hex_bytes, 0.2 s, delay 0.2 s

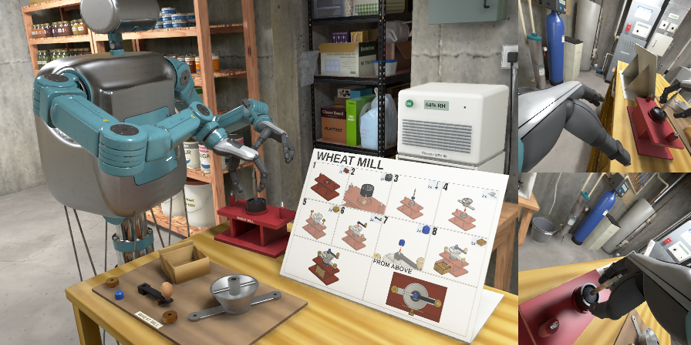R -50 400 1189, 11 99 -6, 95 -12 -30, 39, tips 15 20 124, 24 74 126, 7 74 126. L 4 384 1432, -32 57 -76, -94 -9 32, 96, tips 15 12 123, 21 -106 124, 4 -106 125. Base. Camera 550, -2 29 96, 100 7 0

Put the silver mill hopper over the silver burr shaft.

7F78227898008008009A2800800800800800800800800800800800800800800800000800800800800800800800800800800800800
